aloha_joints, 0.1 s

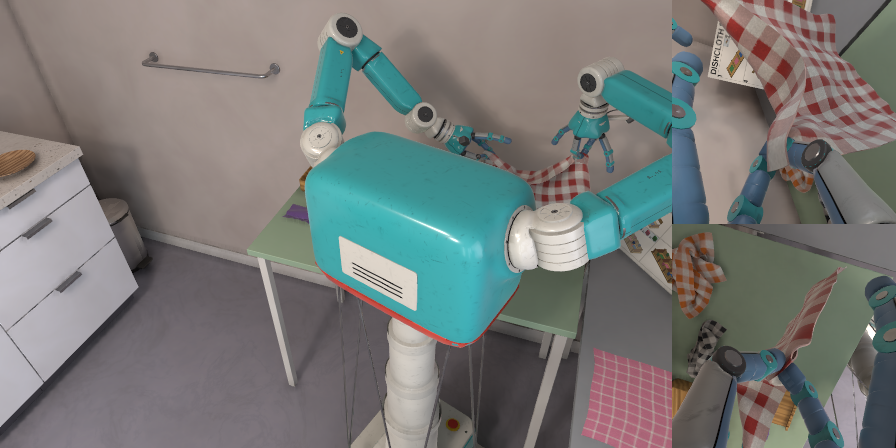R joints 94 56 -68 102 98 -92 -99, 469 -172 397, 15 4 -99, -96 24 -13, 0, tips 0 -8 121, 75 0 122, 0 3 119, -75 0 122. L joints 119 56 -124 132 163 21 23, 416 38 349, 41 -75 -51, -91 -33 -25, 0, tips 0 -4 121, 75 0 122, 0 -9 126, -75 0 121. Torso joints 546. Base. Camera -696 -468 1095, 55 55 -62, 65 -75 -9
[2.077, 0.976, -2.166, 2.298, 2.844, 0.370, 0.406, 0.00, 0.000, -0.004, 0.121, 0.075, 0.000, 0.122, 0.000, -0.009, 0.126, -0.075, 0.000, 0.121, 1.640, 0.969, -1.179, 1.773, 1.718, -1.612, -1.735, 0.00, 0.000, -0.008, 0.121, 0.075, 0.000, 0.122, 0.000, 0.003, 0.119, -0.075, 0.000, 0.122, 0.546, 0.000, 0.000, 0.000]

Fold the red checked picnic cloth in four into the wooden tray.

[2.152, 0.975, -2.209, 2.282, 2.848, 0.270, 0.495, 0.00, 0.000, -0.033, 0.092, 0.075, 0.000, 0.122, 0.000, 0.037, 0.074, -0.076, 0.000, 0.121, 1.618, 0.972, -1.182, 1.786, 1.697, -1.599, -1.858, 0.00, 0.000, 0.019, 0.097, 0.076, 0.000, 0.122, 0.000, -0.029, 0.084, -0.075, 0.000, 0.122, 0.546, 0.000, 0.000, 0.000]
